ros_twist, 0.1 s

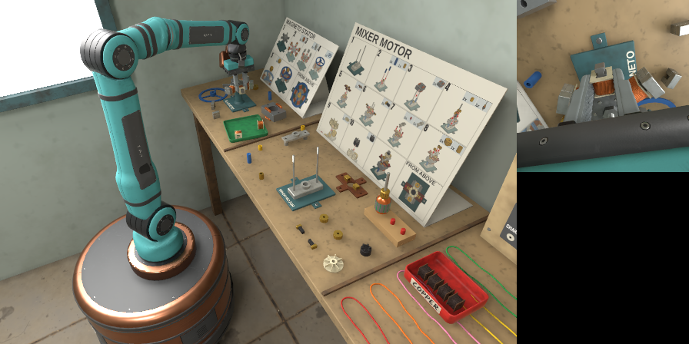R 378 484 96, 0 0 -100, -90 -44 0, 25. Camera 545 -951 802, -7 78 -63, 100 3 -7

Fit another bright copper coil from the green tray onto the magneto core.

twist: {linear: {x: 0.000, y: 0.000, z: 0.000}, angular: {x: 0.04, y: 0.00, z: 0.02}}
gripper: {position: 0.040}
